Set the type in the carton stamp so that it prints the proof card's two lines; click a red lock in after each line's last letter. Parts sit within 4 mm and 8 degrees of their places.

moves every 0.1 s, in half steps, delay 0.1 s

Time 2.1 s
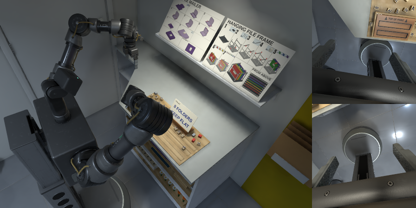C547 R483740425500600500552500414110e498642368 L465719540500600500552500415110e403648524

hold
R500496500 L500496500
R500486500e500486500 L500486500e500488500
R500472500e500472500 L500474500e500472500
R500460500e502458501 L499460497e500458500
R498450499e498454499 L498450499e501452498
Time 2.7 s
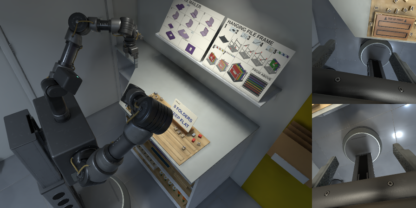C547 R484736425500600500552500414110e498638367 L465715540500600500552500415110e403643524

R498442499e496450495 L500440500e502450494
R500448500e498452496 L500446500e502452497
R500454500e500454500 L500454500e500454500
R500454500e500454500 L500454500e500452500
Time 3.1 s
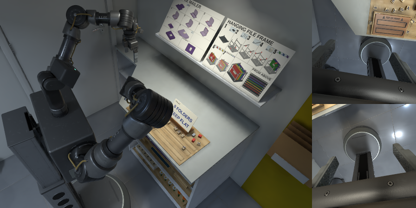C547 R484725425500600500552500414110e497628367 L465704539500600500552500414110e403634523

R500456500e500456500 L500456500e500456500
R500456500e500456500 L500454500e500456500
R498458499e500456500 L498456499e500456500
R498456499e500456500 L500456500e500454500
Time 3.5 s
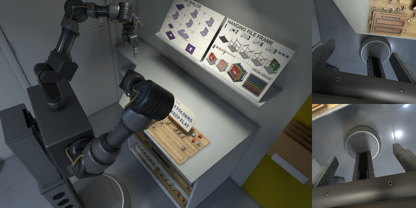C547 R484716425500600500552500414110e497619367 L465696540500600500552500415110e403625523

R500458500e502456501 L500458500e499456502
R500454500e500454500 L500454500e500456500
R500456500e500456500 L500456500e499456502
R500456500e500456500 L500456500e500456500
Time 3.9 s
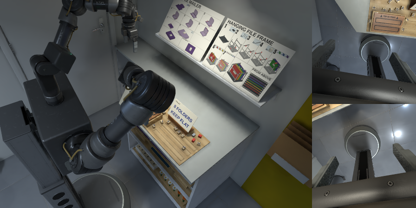C547 R483707425500600500552500414110e497610367 L465687540500600500552500415110e403616523

R500460500e503458502 L500460500e501458503
R500468500e506460506 L500468500e497462508
R500484500e504476505 L500484500e498476506
R500494500 Le498490503
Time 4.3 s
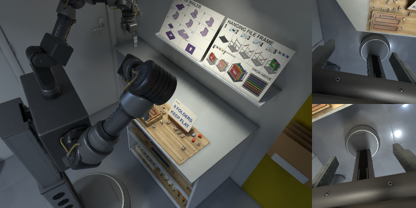C547 R483700425500600500552500415110e498603368 L465679540500600500552500415110e403608524

hold
hold
hold
hold
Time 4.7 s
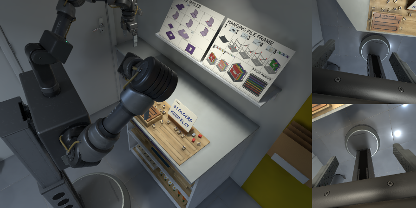C547 R483700425500600500552500415110e498603368 L465679540500600500552500415110e403608524

B500500497
B500500490
B500500478
L502498497 B500500466
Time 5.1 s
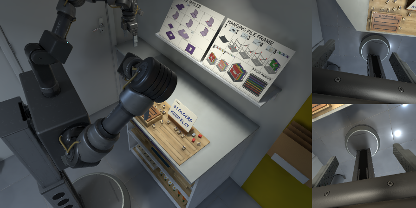C547 R484700424500600500550500414110e497603365 L467679539500600500550500414110e406608524

R503500495 B500500456
L504498493 B500500446
B500500438
B500500431
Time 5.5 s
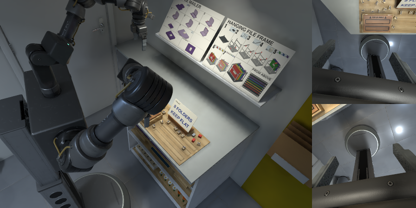C547 R486700411500600500538500408110e491603349 L485679527500600500539500408110e425608520

B500500426
L501498498 B500500421
B500500418
R498500496 B500500416
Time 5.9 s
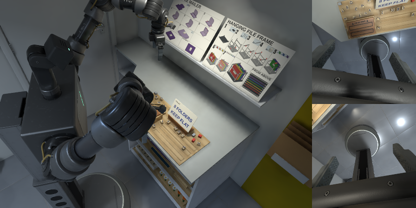C547 R486700390500600500518500402110e477603328 L510679503500600500518500402110e450608509

B500500415
R498498499 B500500416
B500500419
B500500426
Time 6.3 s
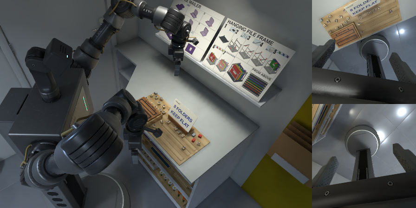C547 R481700367500600500494500400110e458603310 L531679471500600500494500400110e474608492

B500500430
R499500502 L499500502 B500500439
L498500503 B500500446
B500500456
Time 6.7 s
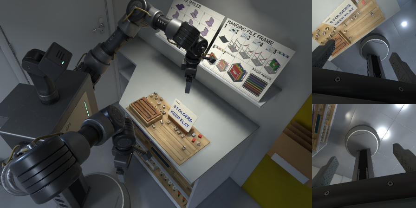C547 R473700350500600500475500403110e440603299 L542679443500600500475500403110e489608475

B500500466
R501500503 L499500504 B500500477
B500500489
R502498504 L499500504
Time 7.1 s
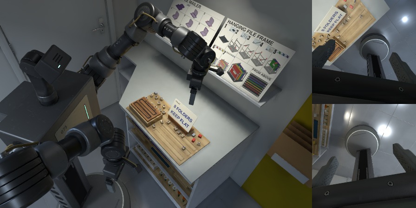C547 R468700343500600500467500406110e433603296 L545679430500600500467500406110e494608468

L499500504
hold
hold
hold
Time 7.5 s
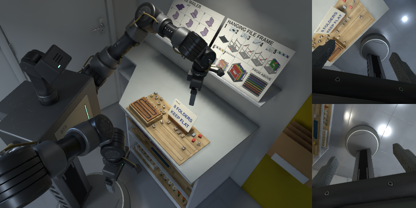C547 R468700343500600500467500406110e433603296 L545679430500600500467500406110e494608468

hold
L500502500
L500508500499502502500
L501518496495504504500
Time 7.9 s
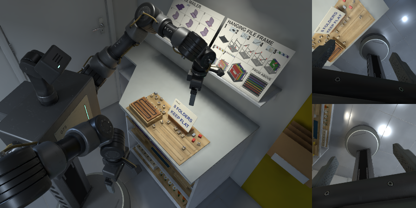C547 R468700343500600500467500406110e433603296 L545679430500600500467500406110e495609468

L501528491493506507500
L501540488490508508500
L498550484487512508500
L497558483483514510500e537552532
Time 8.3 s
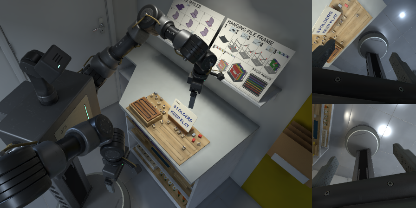C547 R468700343500600500467500406110e433603296 L545686428495600495462493408110e499614472

L495566482481514514500e540562534
L495574482477514513500e541570540
L492580480474514514500e538578547
L489580481471512514500e534588554
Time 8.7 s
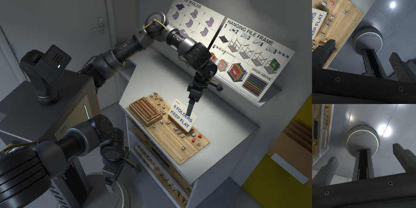C547 R468700343500600500467500406110e433603296 L544699424485597482455478414110e507627479

L487580484467510514500e529594558
L486580488465508513500e521600565
L486578496464506510500e513604571
L486576503461502508500e501610578
